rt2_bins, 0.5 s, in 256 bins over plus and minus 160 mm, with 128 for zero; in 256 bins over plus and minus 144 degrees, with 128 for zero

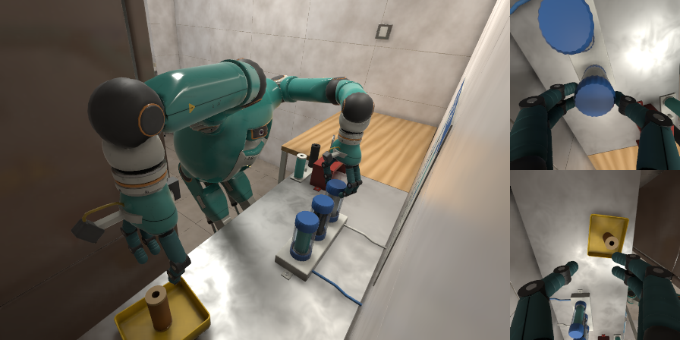R 423 -643 235, 1 -1 -100, -100 3 -1, 49, tips 0 -33 145, 12 32 146, -12 33 146. L 528 -134 152, 0 1 -100, -92 40 0, 47, tips 0 33 145, 12 -31 146, -12 -31 146. Base. Camera 678 -773 565, -48 70 -52, 80 59 5

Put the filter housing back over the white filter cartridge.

0 128 128 128 128 128 128 155 128 128 128 128 128 128 128 128 128 128 128 130 128 128 108 146 128 160 139 128 102 135 128 102 135 128 128 128
